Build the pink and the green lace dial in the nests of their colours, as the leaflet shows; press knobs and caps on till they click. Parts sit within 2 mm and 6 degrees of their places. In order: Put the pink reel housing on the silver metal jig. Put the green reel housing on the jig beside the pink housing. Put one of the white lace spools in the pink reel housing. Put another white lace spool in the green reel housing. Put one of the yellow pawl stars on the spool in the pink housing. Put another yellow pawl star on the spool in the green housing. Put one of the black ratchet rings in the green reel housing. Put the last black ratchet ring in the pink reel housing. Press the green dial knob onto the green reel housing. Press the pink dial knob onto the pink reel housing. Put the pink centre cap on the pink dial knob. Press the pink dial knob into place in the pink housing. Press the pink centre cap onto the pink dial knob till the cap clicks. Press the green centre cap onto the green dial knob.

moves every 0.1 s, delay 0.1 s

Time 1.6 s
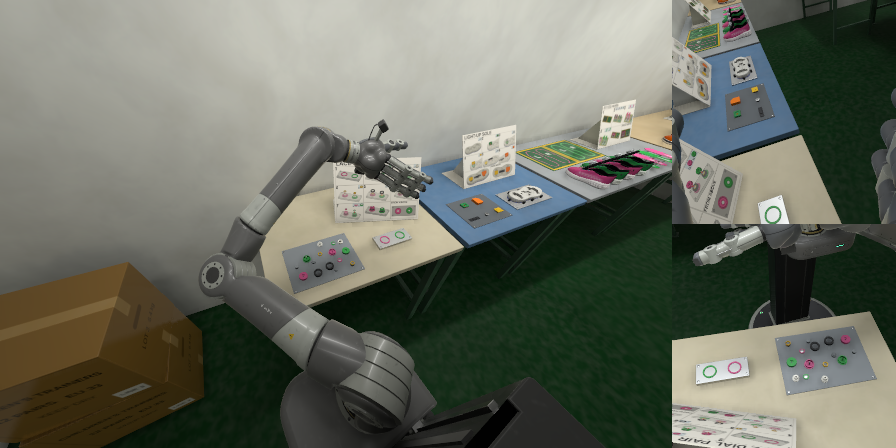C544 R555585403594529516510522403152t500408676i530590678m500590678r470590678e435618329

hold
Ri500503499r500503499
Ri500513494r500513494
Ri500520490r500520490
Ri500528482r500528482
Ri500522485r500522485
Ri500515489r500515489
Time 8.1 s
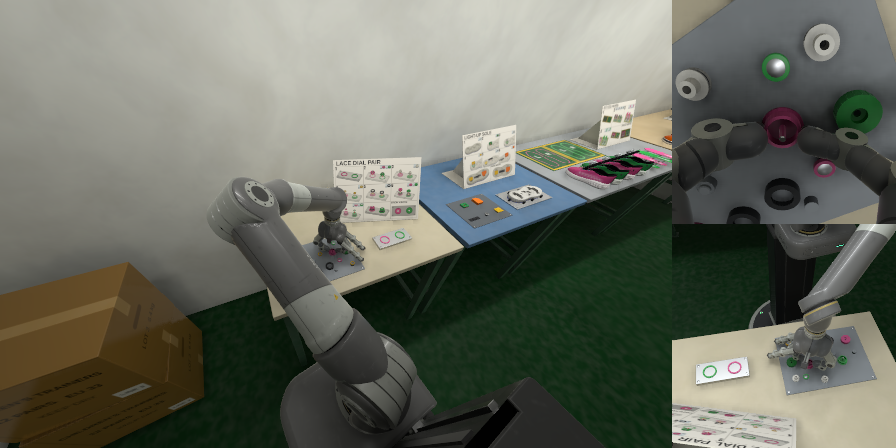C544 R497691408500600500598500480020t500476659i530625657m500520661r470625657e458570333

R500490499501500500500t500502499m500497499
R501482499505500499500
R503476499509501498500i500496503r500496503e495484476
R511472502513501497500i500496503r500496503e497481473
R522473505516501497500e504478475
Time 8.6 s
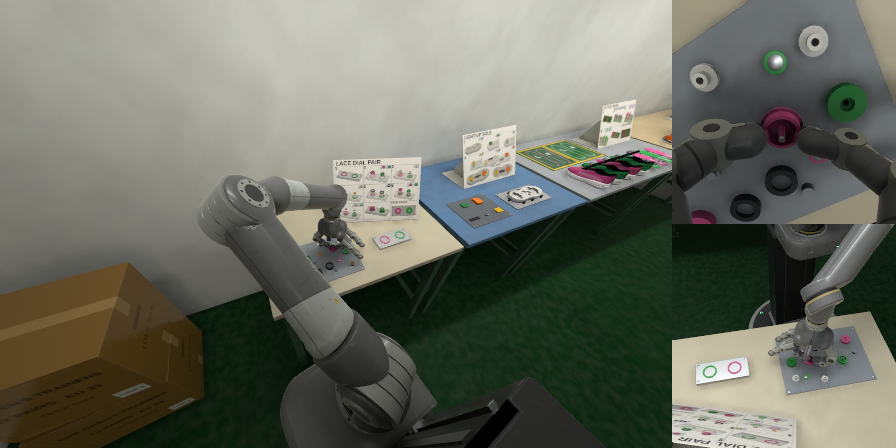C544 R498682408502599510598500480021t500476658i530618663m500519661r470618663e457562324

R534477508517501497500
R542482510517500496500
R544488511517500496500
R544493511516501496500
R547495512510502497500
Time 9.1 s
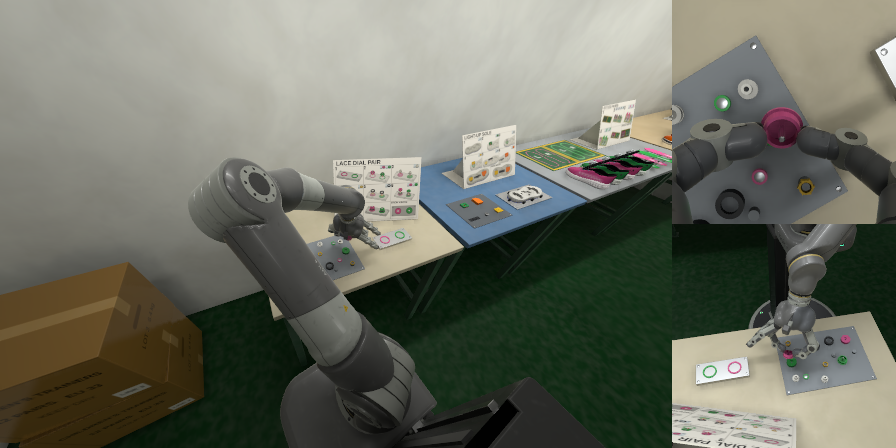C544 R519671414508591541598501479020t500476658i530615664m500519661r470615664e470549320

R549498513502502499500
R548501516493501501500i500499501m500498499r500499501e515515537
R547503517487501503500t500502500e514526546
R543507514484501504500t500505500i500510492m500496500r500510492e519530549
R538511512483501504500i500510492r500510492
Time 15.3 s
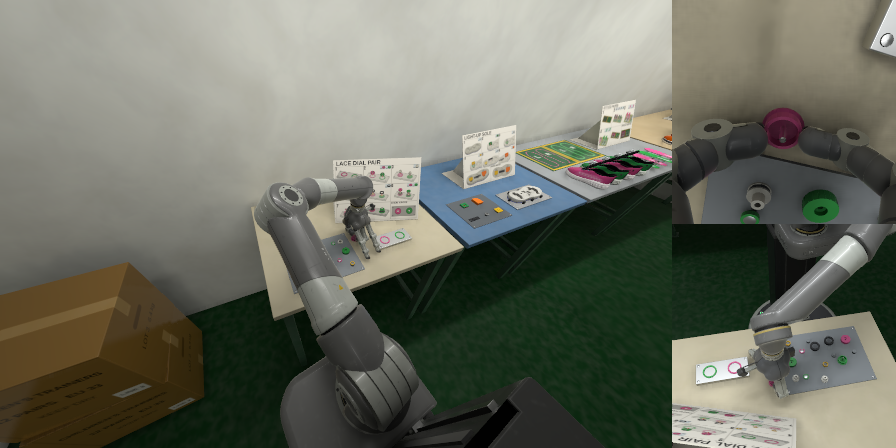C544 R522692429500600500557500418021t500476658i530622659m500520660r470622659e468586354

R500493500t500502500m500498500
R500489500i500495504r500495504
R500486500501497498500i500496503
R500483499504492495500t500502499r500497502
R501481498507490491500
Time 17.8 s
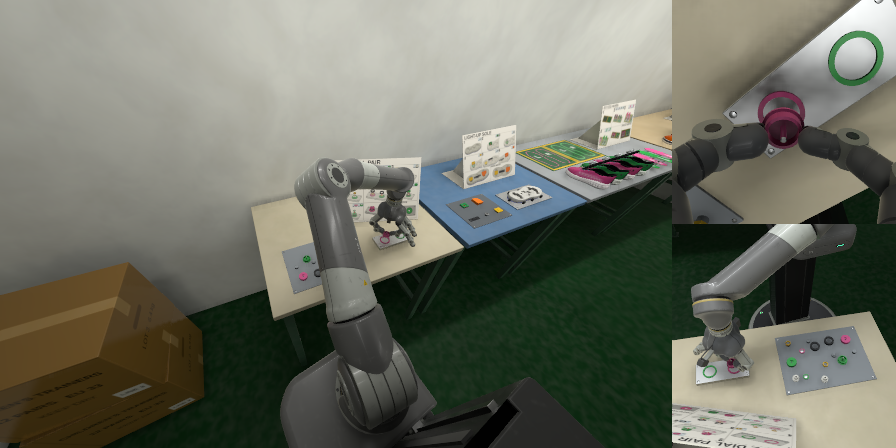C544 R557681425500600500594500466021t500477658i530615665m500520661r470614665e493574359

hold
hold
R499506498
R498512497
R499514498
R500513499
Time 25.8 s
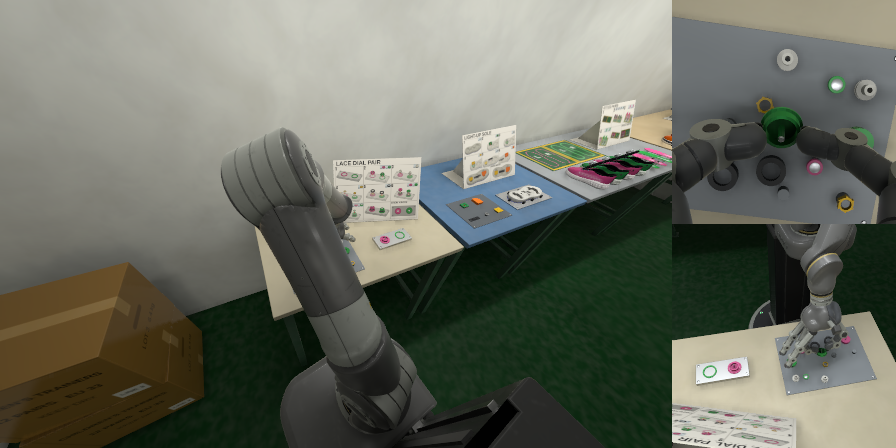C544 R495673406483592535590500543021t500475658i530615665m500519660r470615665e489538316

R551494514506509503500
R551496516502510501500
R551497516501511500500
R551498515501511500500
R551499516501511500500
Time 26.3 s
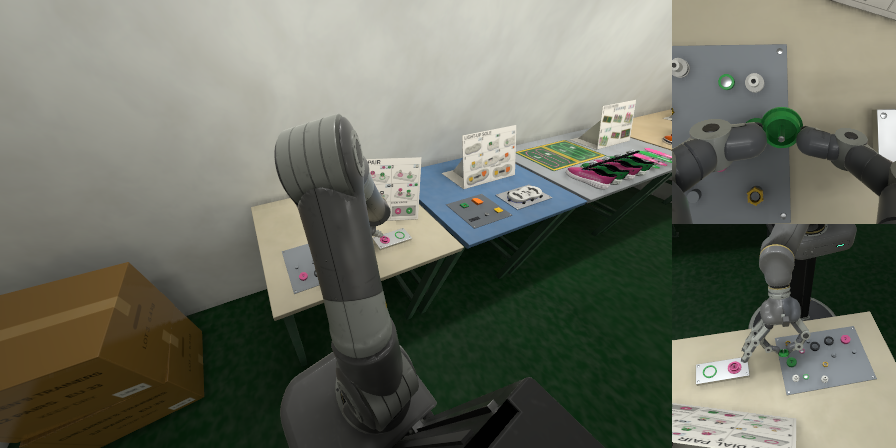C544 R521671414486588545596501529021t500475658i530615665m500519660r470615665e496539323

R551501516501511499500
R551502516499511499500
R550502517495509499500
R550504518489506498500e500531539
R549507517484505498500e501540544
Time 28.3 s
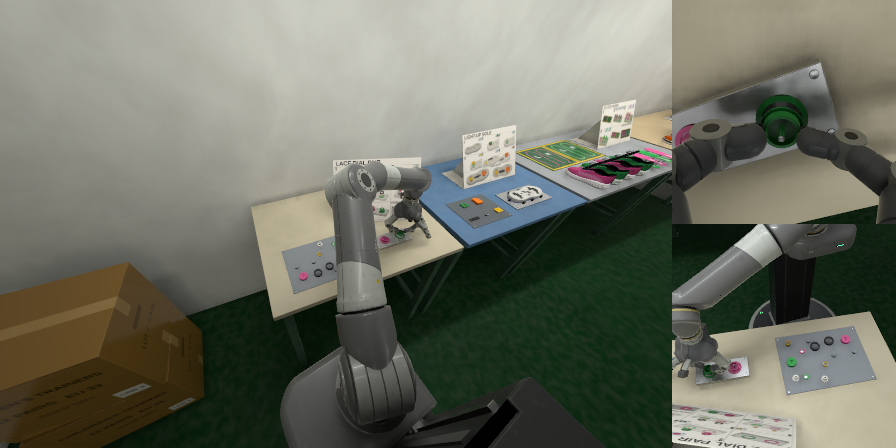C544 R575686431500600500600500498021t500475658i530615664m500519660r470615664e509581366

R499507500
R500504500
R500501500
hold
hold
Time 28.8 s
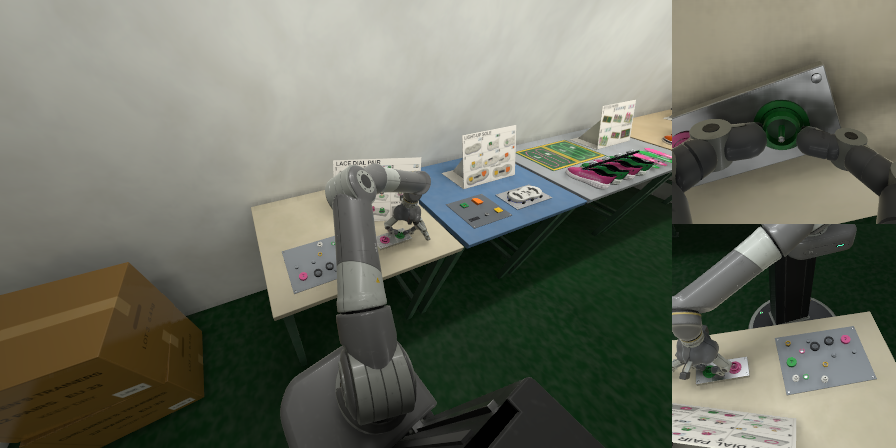C544 R575689431500600500600500498021t500475658i530615664m500519660r470615664e509582367

Rt500501500m500499500
Rt500500499m500499500
Rt500498500m500502500
Rt500497500m500503500
Ri500501499m500504500r500501499
Rt500499500i500505496r500505496
Rt500501500i500507495r500507495
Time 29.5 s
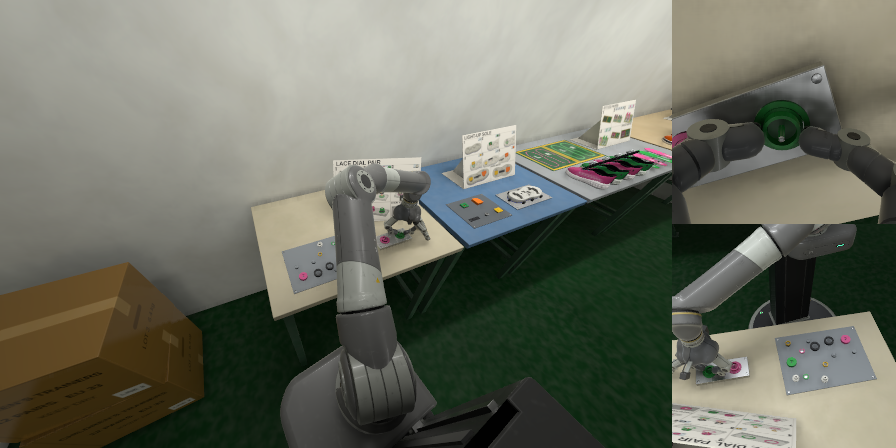C544 R575689431500600500600500498025t500473658i530615664m500522660r470615664e509582367

Ri500507494r500507494
Ri500505496r500505496
R500499500
R500496500
R500491500
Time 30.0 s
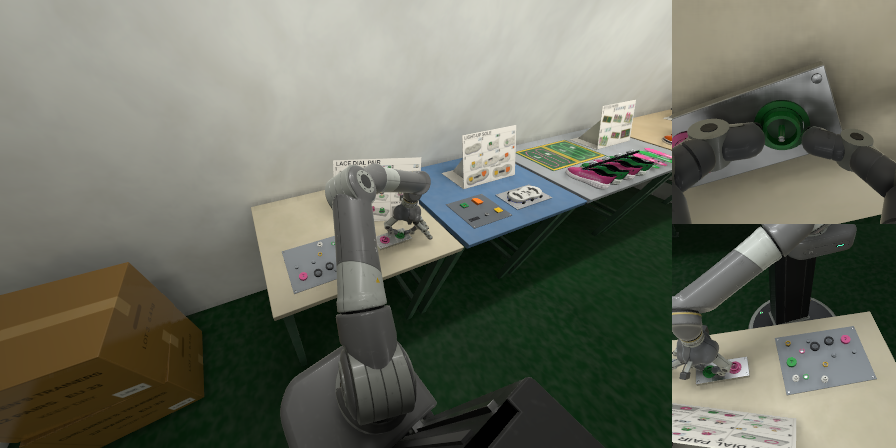C544 R575689431500600500600500498026t500474658i530624657m500523660r470624657e509582367

R498485499502499500500
R495478499507497500500
R486475497512496500500
R474477493515497500500
R461481492517498500500
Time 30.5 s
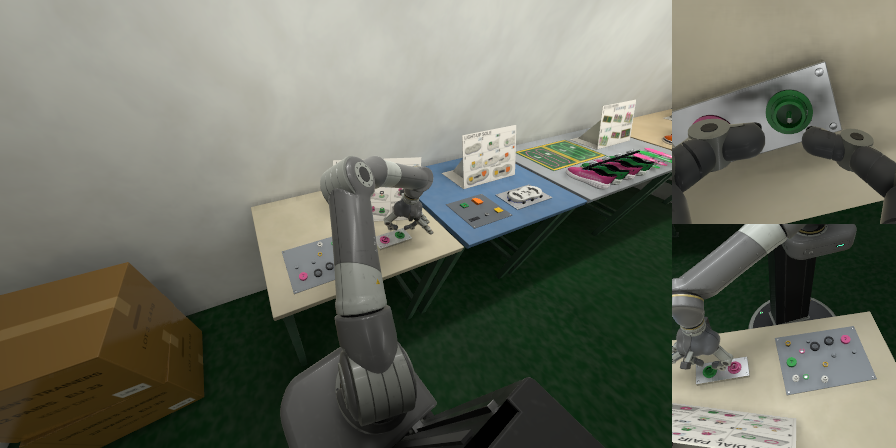C544 R570678431499599514600500502026t500474658i530624657m500523660r470624657e503567357

R453485492517498501500e475460460
R450490491517498501500e481464459
R449493491517498501500e490465459
R448495490514498501500
R449497491507496501500
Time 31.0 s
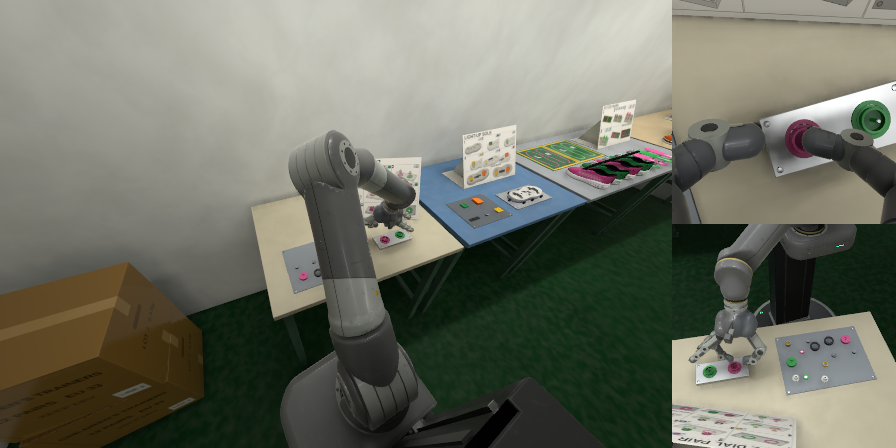C544 R544671427497589545600500507026t500474658i530624657m500523660r470624657e495547335

R448499493502495501500
R447500494500494500500
R448501493499494500500
R449503493497494500500
R449505495493495499500
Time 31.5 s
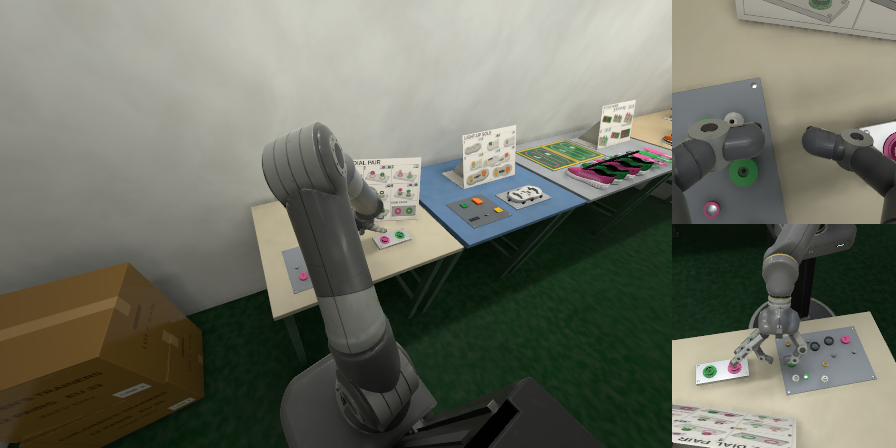C544 R514671422492588547599500517026t500474658i530624657m500523660r470624657e487543325

R450507496488497498500e459518496
R453509496485498497500e454526501
R458512497483498497500e459530507
R466515498483498497500
R475518499483497496500
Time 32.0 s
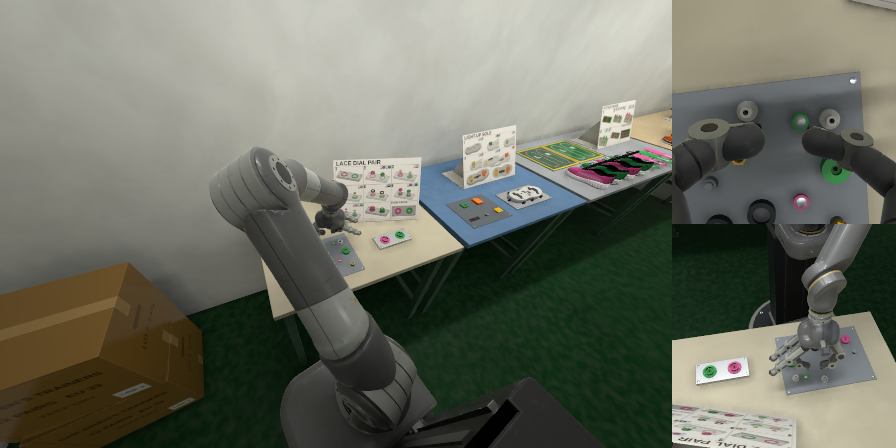C544 R491675420494596527598500521026t500474658i530624657m500523660r470624657e469553324

R485518500484498496500
R494515501487499497500
R499510501491499499500
R501504500496500500500
hold
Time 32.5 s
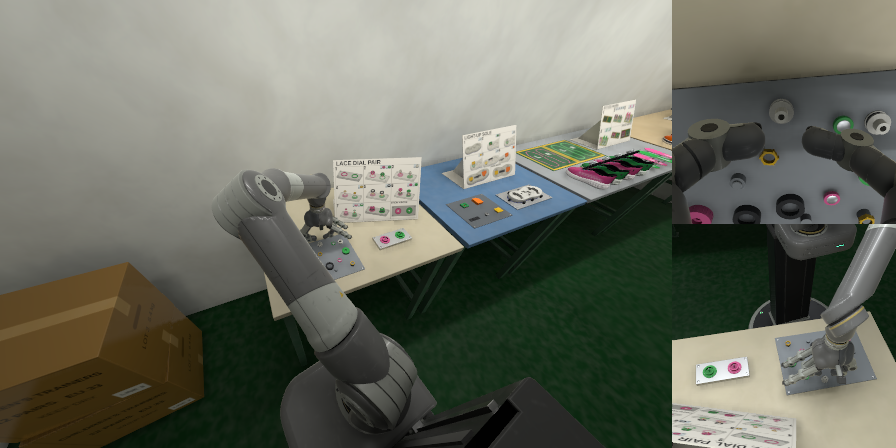C544 R483684419500600500597500524026t500474658i530624657m500523660r470624657e461567335

hold
hold
R500505501
R500510500
R500511500
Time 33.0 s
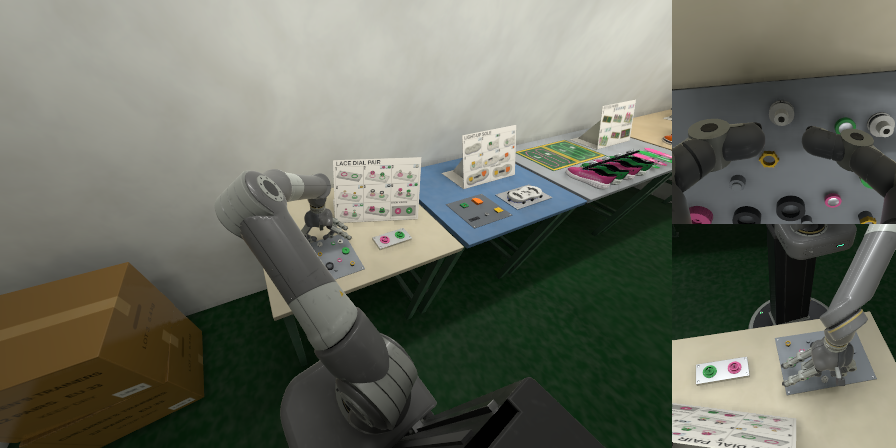C544 R483686419500600500597500524026t500474658i530624657m500523660r470624657e461568336

R500510500
R500508500
R500506500
hold
hold
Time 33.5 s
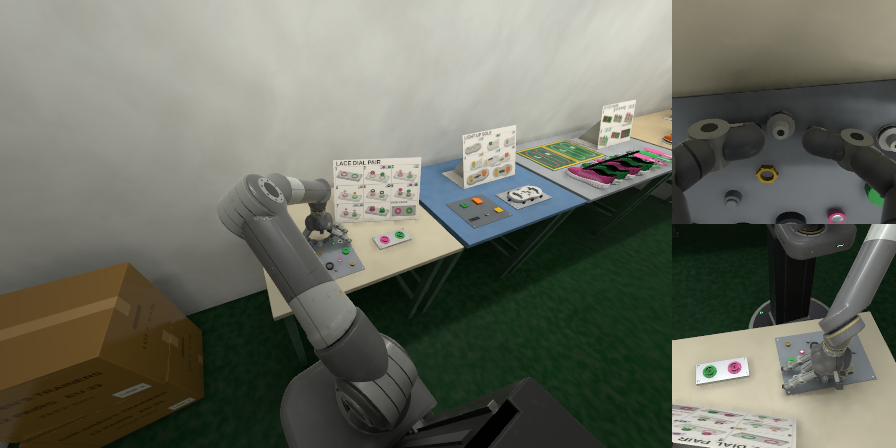C544 R483690419500600500597500524026t500474658i530624657m500523660r470624657e461570337

hold
Rt500505500m500495499
hold
Rm500495500
Rt500503500m500495500
Rt500503500m500495500
Rt500503500m500495500
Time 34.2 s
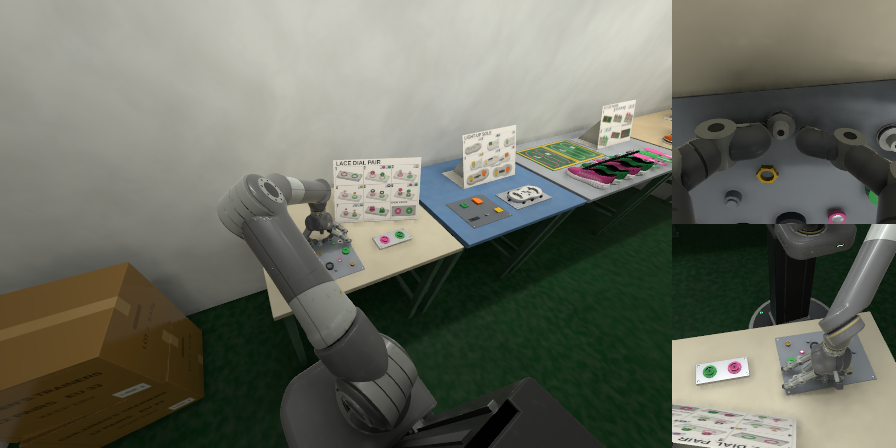C544 R483690419500600500597500524015t500479658i530624657m500517660r470624657e461570337

Rt500504500m500495500
Rt500504500m500495500
Rt500504500m500495500
Rt500504500m500495500
Rt500501500m500499500
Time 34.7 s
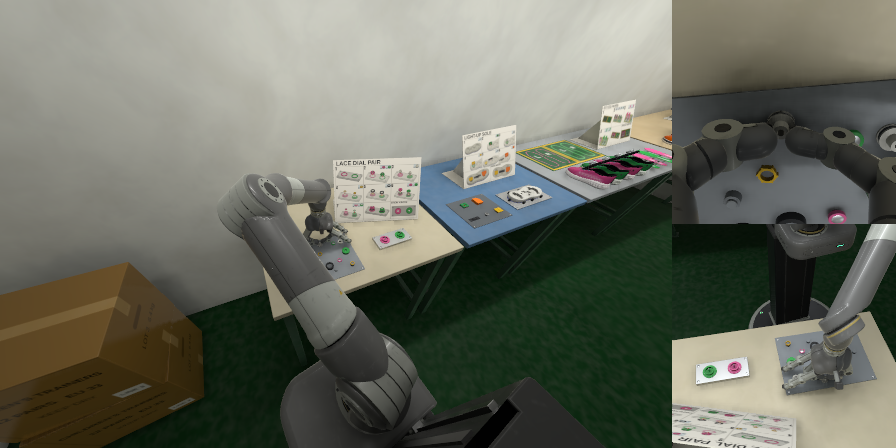C544 R483690419500600500597500524004t500483658i530624657m500511660r470624657e461570337

Rt500501499i500498502m500498498r500498502
R500498500i500496504r500496503
R500493500t500502498i500495504m500496498r500496504
R501486500502502500500t500502499i500497503
R502480499507506501500i500498502r500495504
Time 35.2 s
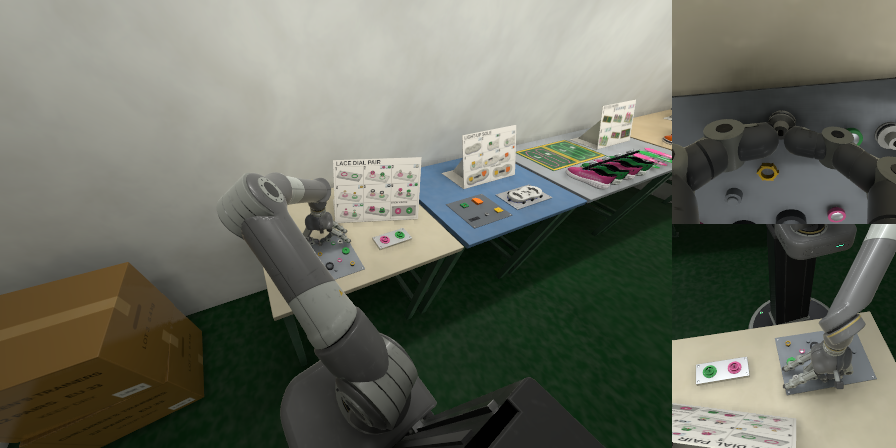C544 R483688419500600500597500524003t500484658i530621660m500510660r470621660e461569336

R509476499512508503500i500497503r500497503
R520475499515506503500i500498501
R532478500516505502500r500498501
R541482501517505502500i500501499r500499500e524470483
R544486501517504502500i500498502e531471489
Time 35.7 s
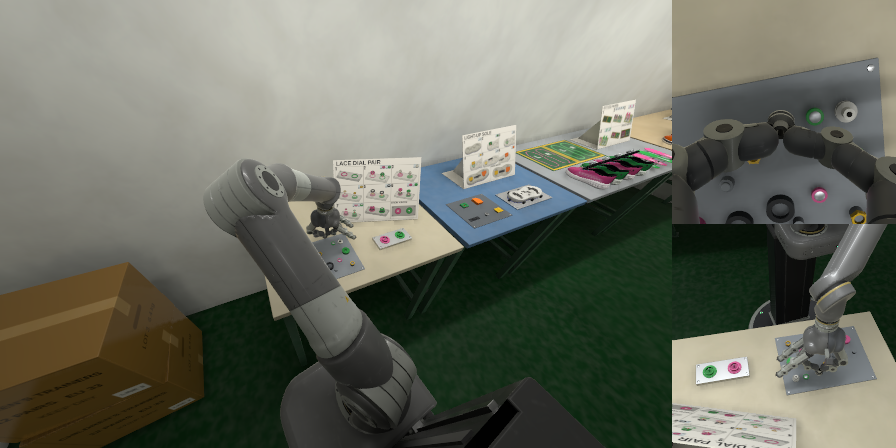C544 R491676419497597523599500513003t500484658i530617663m500510660r470617663e466555325

R543491501516504501500r500499501
R542494501514505501500
R545495501508508500500i500501499
R548496502503511499500
R548498504500512500500
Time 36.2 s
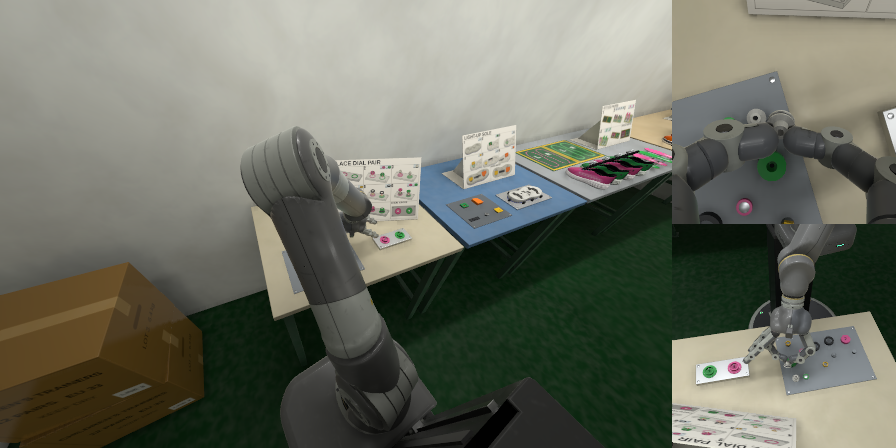C544 R516671421499588548600500502003t500484658i530615665m500510660r470615665e484543323

R548499505496512500500i500500499
R548501505490509501500i500498501
R546503506485505502500
R543506505482504502500
R538508504482505503500
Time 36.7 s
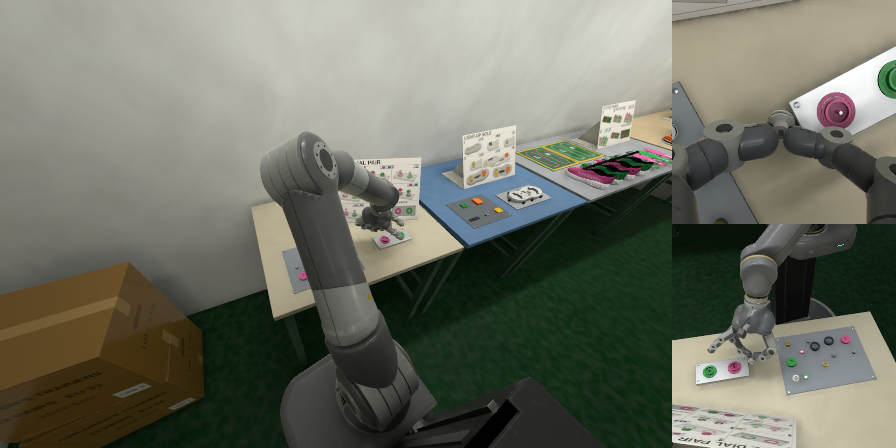C544 R545672423505595532599500484003t500484658i530615664m500510660r470615665e487555341

R527510503483505503500
R518512503484504503500
R509512502487503503500
R503509501491502502500
R500504500495500501500
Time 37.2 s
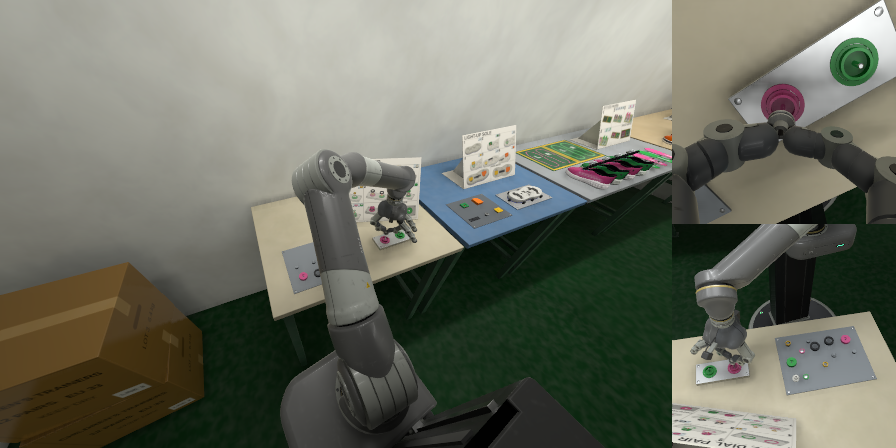C544 R557678423501600502597500476003t500484658i530615664m500510660r470615665e494569356

hold
hold
R500500500
R500503500
R500507500
R500508500
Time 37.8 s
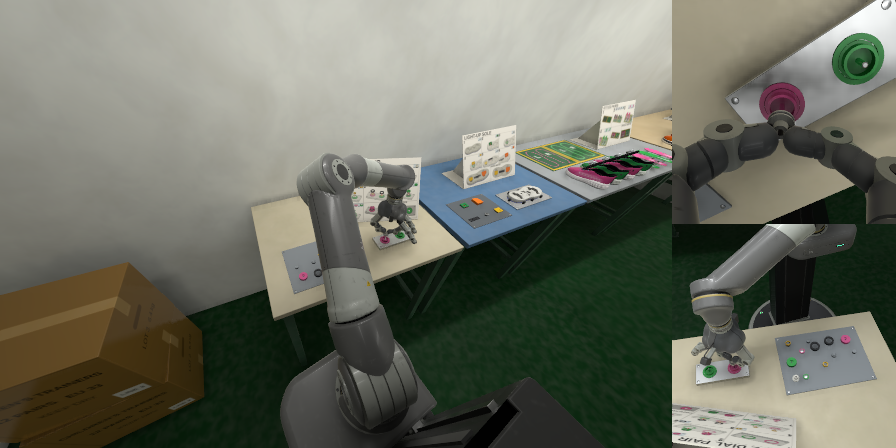C544 R556679424500600500597500476003t500484658i530615664m500510660r470615665e495571358

R500508500
R500507499
R500507499
R500507500
R500506500
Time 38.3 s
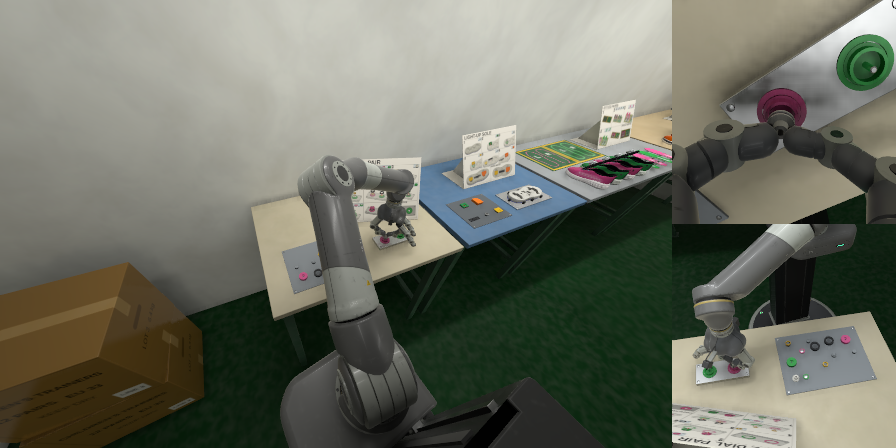C544 R556684423500600500597500476003t500484658i530615664m500510660r470615665e495572359

R500506500e497505502
R500505500
R499505500
R500504500
hold
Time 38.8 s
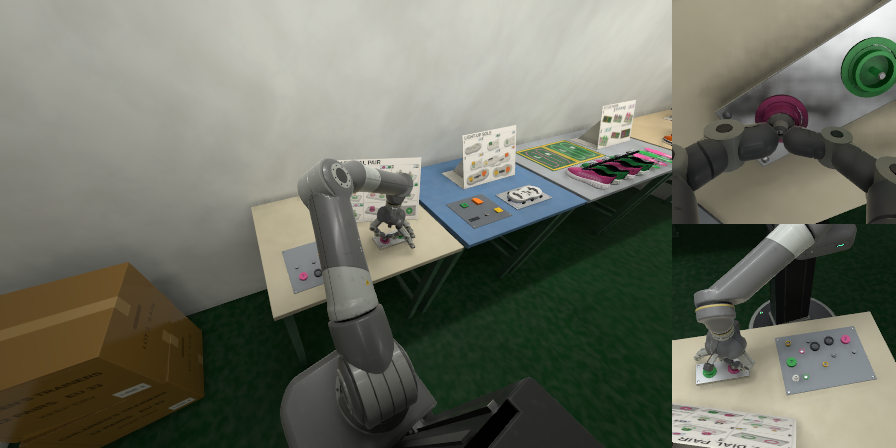C544 R556687424500600500597500476003t500484658i530615664m500510660r470615665e494574360

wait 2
Rt500501499m500498499
Rt500499500m500499500
Rt500498500m500502500
Rt500497500m500503500
Rt500494500i500502498m500509500r500502498
Rt500496500i500506496m500508500r500506495
Ri500507495r500508494
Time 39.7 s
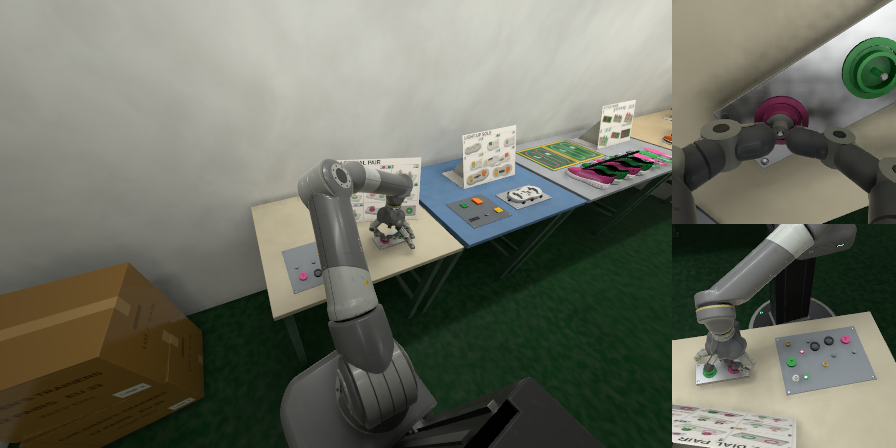C544 R556687424500600500597500476011t500480658i530616664m500514660r470615665e494574360

Ri500506495r500507494
Ri500503497r500505496
Ri500503497
hold
R500499500t500501500
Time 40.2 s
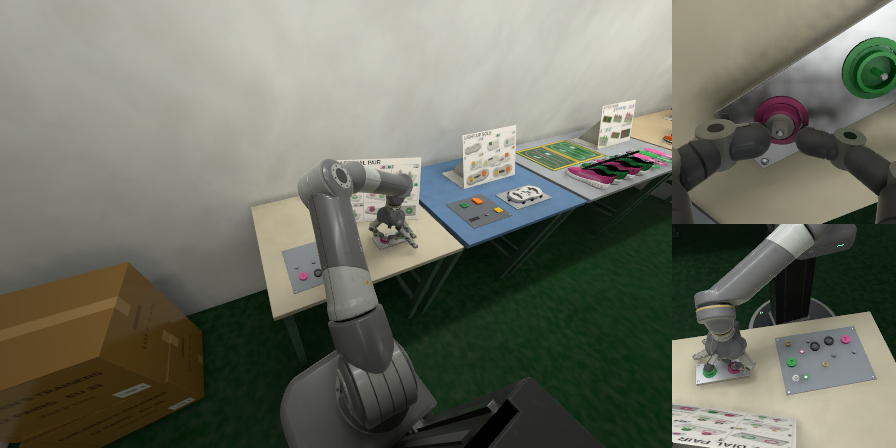C544 R556687424500600500597500476017t500478658i530620661m500519660r470625657e494575360

R500496500i500505496
R500492500
R498486499503503499500
R495480498507506498500i500501499
R487476498511507497500
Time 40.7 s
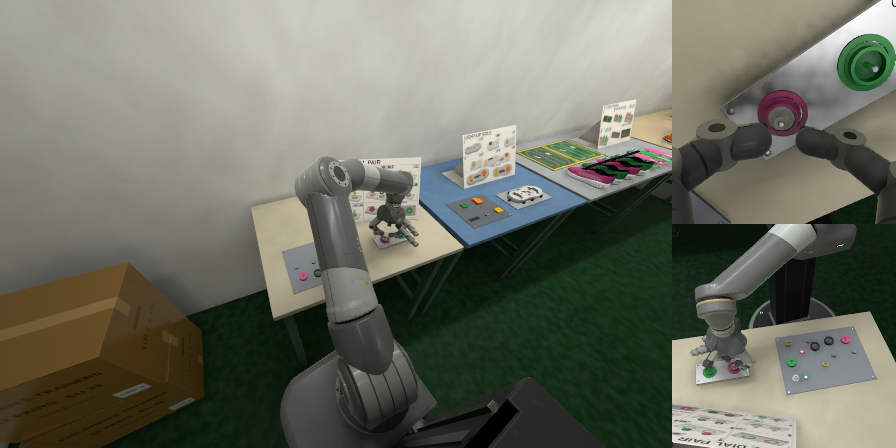C544 R555681423502600505596500472016t500479658i530625657m500519660r470625657e492570356

R477477498514506495500
R466480498516505494500
R457485497516504494500e469471454
R453491496515505494500e479471453
R451496497514506494500e474482457
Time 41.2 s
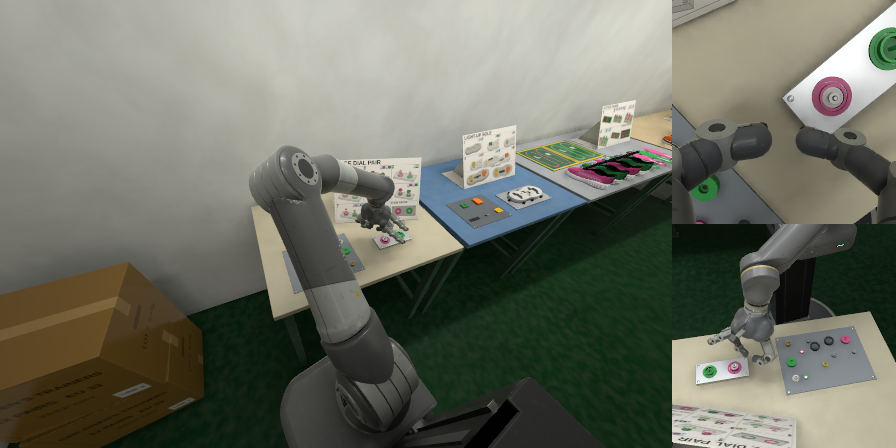C544 R539671423512595530593500463016t500479658i530625657m500519660r470625657e478557339

R449501499508506496500e463503469
R450505501496505501500
R456510502487504506500
R464516501484504508500
R473519501484504509500
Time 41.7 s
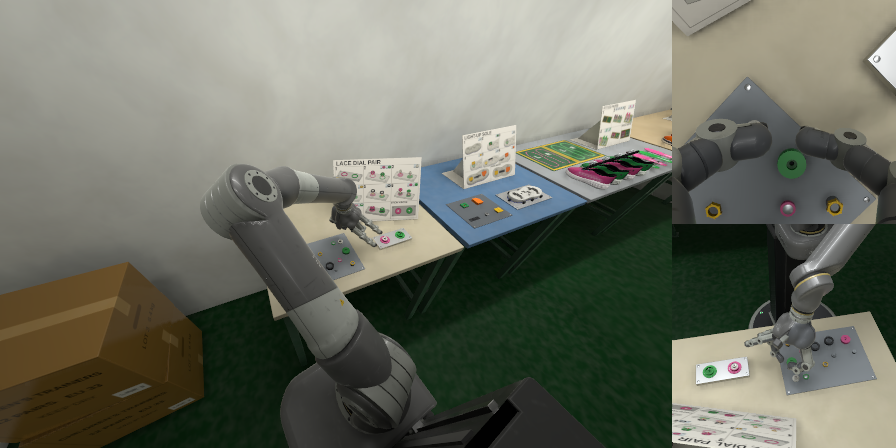C544 R513674422514595527589500453016t500479658i530625657m500519660r470625657e462559326

R484520502484504509500
R494519502485503508500
R499515502488501507500
R501509501492500506500
hold
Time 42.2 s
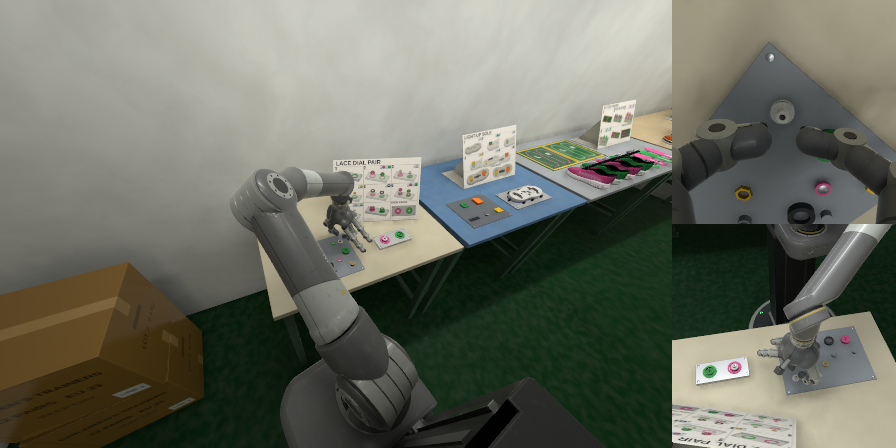C544 R506683423502600501586499449016t500479658i530625657m500519660r470625657e465570341

hold
hold
hold
R500505500
R500510499
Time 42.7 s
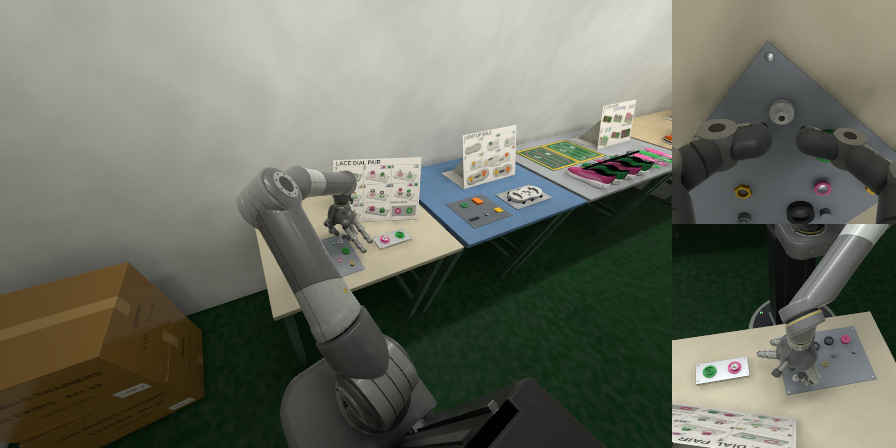C544 R506684423500600500586500449016t500479658i530625657m500519660r470625657e467570343

R500512499
R500511500
R500508500
R500504500
R500502500
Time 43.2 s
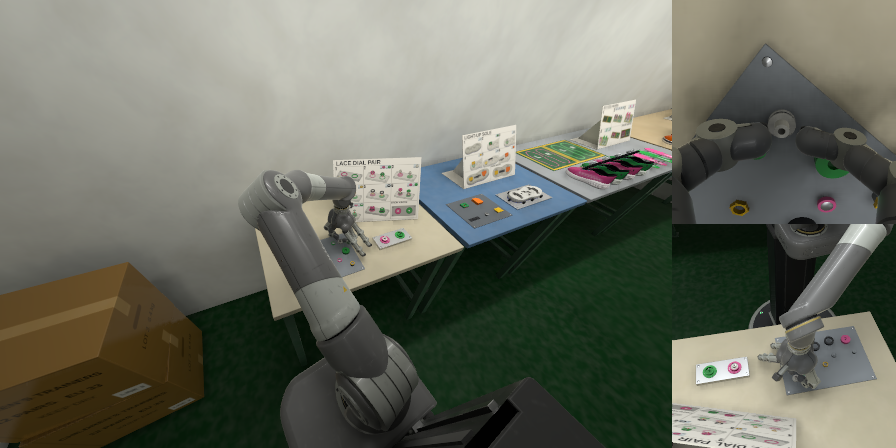C544 R506690422500600500586500449016t500479658i530625657m500519660r470625657e467573345

hold
R500500500
hold
Rt500504500m500495500
Rt500505500
Rm500495500
Rt500504500m500495500
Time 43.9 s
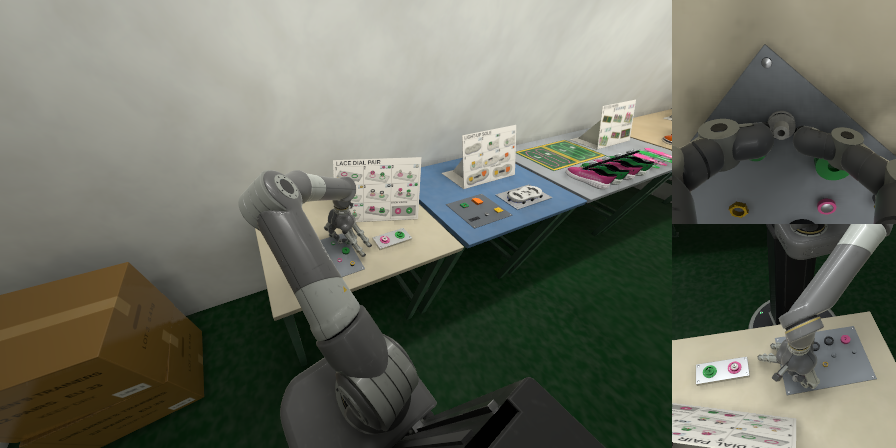C544 R506690422500600500586500449011t500481658i530625657m500516660r470625657e467573345

Rt500504500m500495500
Rt500504500m500495500
Rt500501499m500498499
Ri500497502m500497498r500499501
R500499500i500496504r500497503
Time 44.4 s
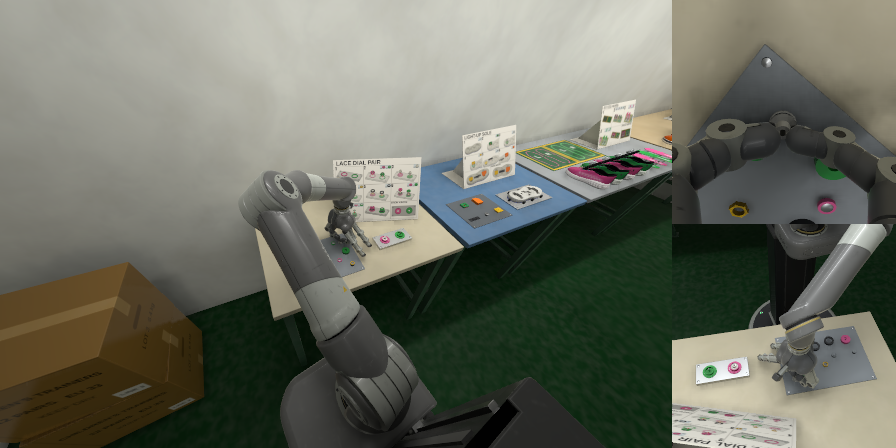C544 R506690422500600500586500449003t500485659i530625657m500512661r470625657e467573345

R500495500i500494505r500496503
R500489500501500499500i500494505r500496503
R502481499504499497500
R506475499508497495500i500496503r500495504
R517474501512496494500
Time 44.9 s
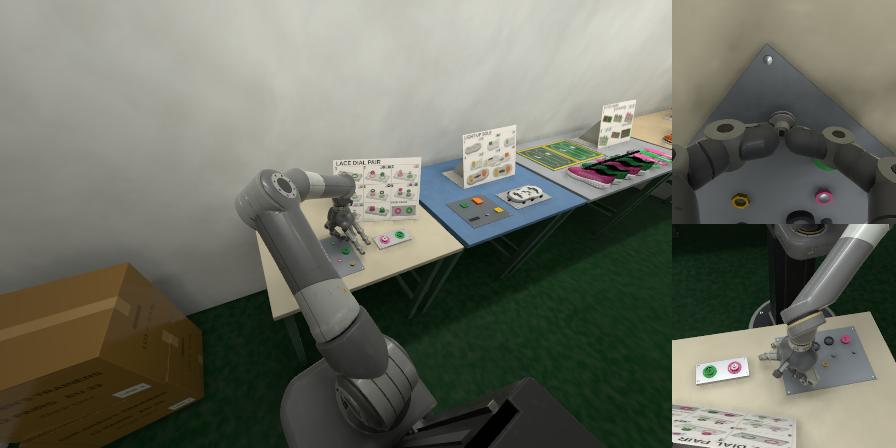C544 R507683422503600504587500450004t500484658i530617663m500511660r470620661e465568339

R530476502514497492500
R541480503515498491500t500502499i500499501r500498502
R547484504516499492500i500499501
R550489505516499492500
R553493505515498492500r500502498e527481500
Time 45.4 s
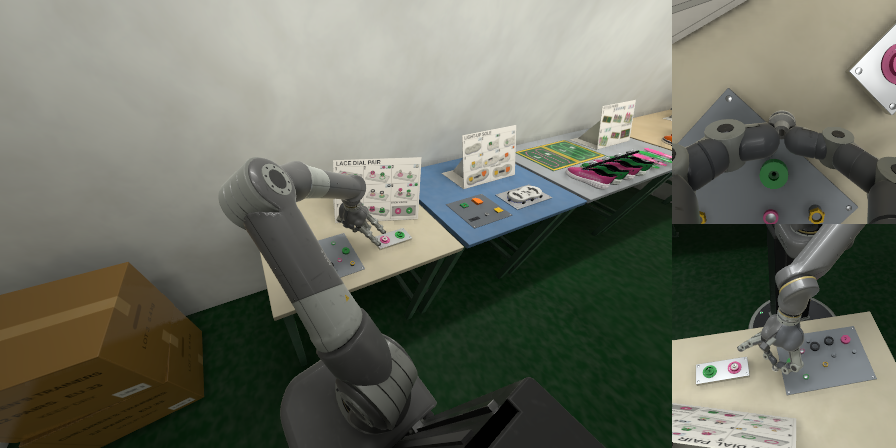C544 R524673425514595529589501454003t500484658i530615665m500511660r470616665e468558332

R553496505508497495500e536484510
R554497506501496499500e541492519
R554499509493496503500r500498501e537507530
R552502509487497506500
R548504508484498507500
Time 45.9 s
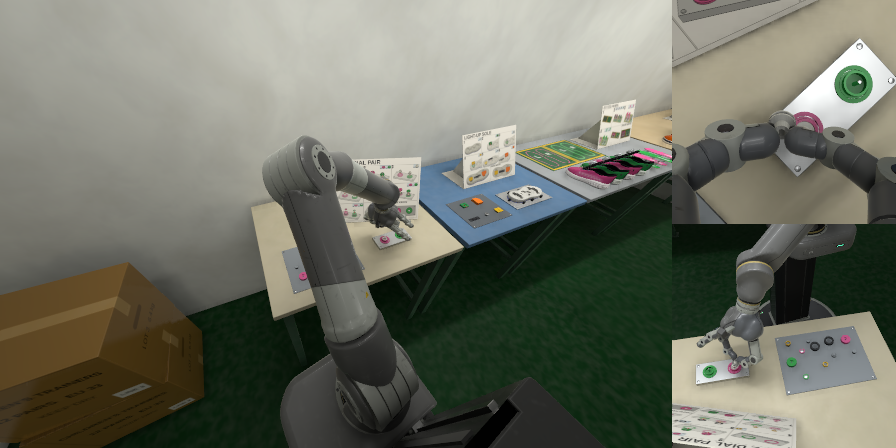C544 R553670428517591538592500460003t500484658i530615665m500511660r470617663e487553340

R543507506484499507500
R534510505484498506500
R523512505484498506500
R512512503487499505500
R504510501491499504500
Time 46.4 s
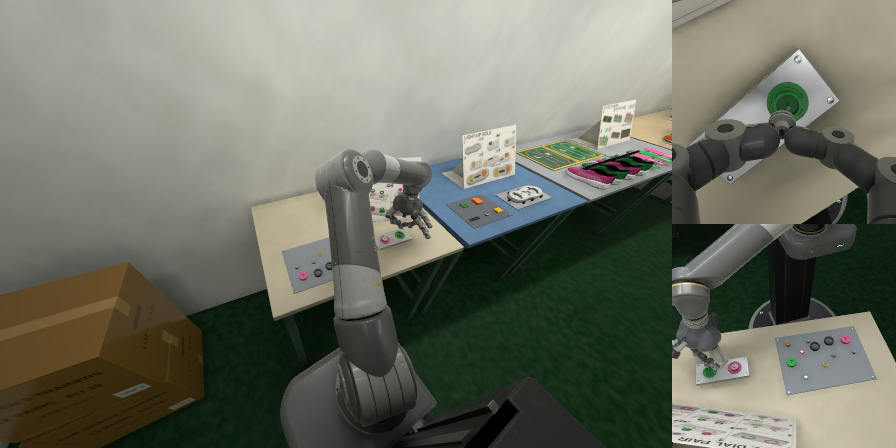C544 R575676431503600506593499463003t500484658i530615665m500511660r470614665e509573362

R499506500
hold
R500500499500500500500
hold
hold
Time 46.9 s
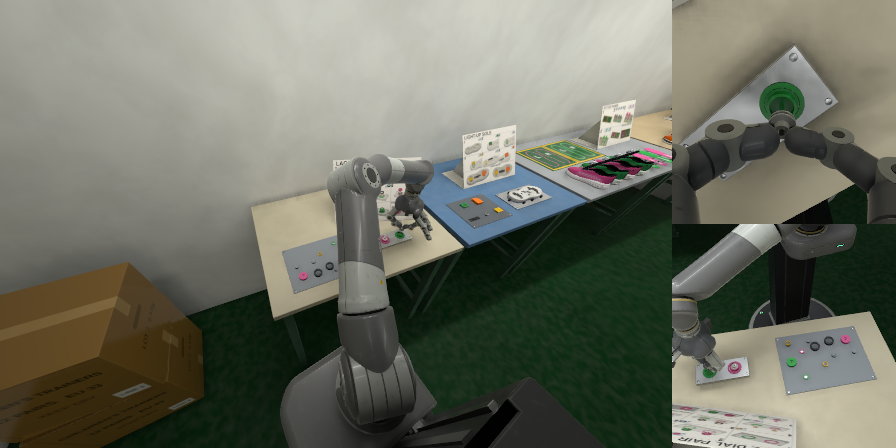C544 R575678431500600500593500464003t500484658i530615665m500511660r470614665e511575363

R500503500
R499507500
R499509500
R500508501
R500507500
R500507500
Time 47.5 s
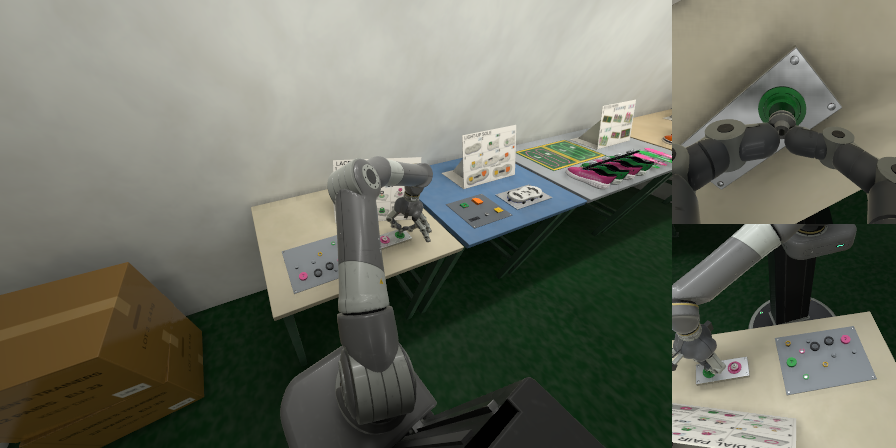C544 R575682431500600500593500464003t500484658i530615665m500511660r470614665e511577365

R500506500
R500506500
R500506499
R500505499
R500504500
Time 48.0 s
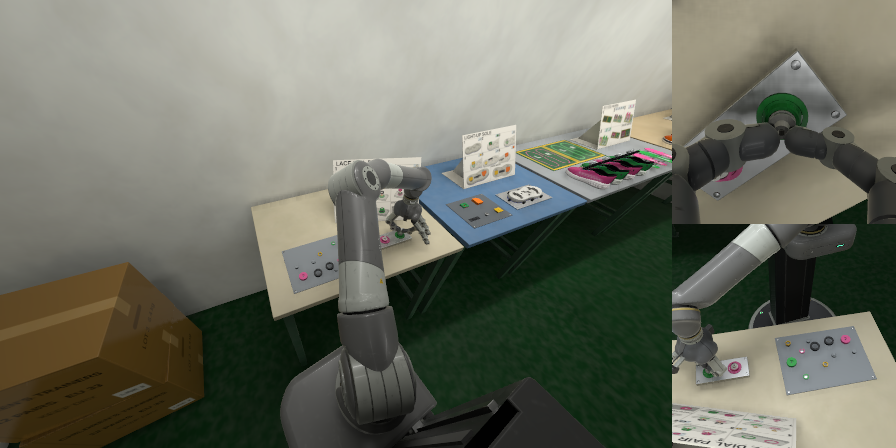C544 R575685431500600500593500464003t500484658i530615665m500511660r470614665e511579365

R500504500
hold
hold
hold
Rt500501499m500499499
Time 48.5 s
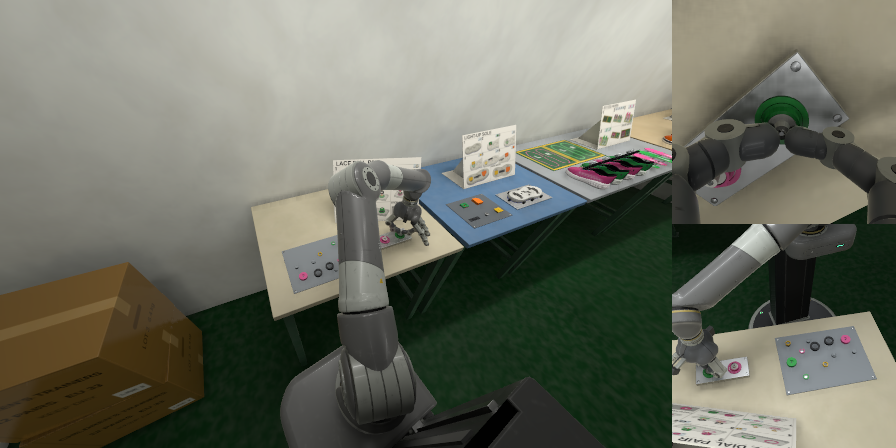C544 R575687431500600500593500464003t500484658i530615665m500511660r470614665e511579366

Rt500500499m500499500
Rt500498500m500502500
Rt500497500m500503500
Rt500495500i500501499m500507500r500501499
Rt500492500i500505496m500510500r500505496
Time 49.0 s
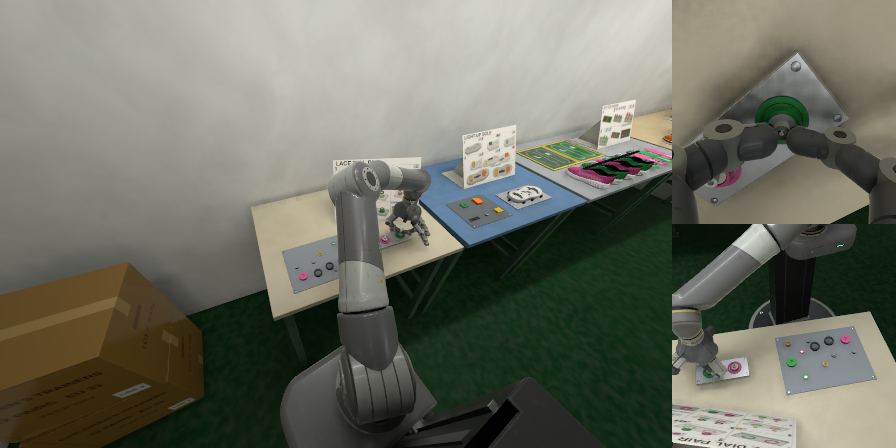C544 R575687431500600500593500464008t500482658i530615665m500514660r470614665e511579366

Ri500508494r500508494
Ri500508494r500508494
Rt500498500i500505495
Rr500503498
Ri500503497
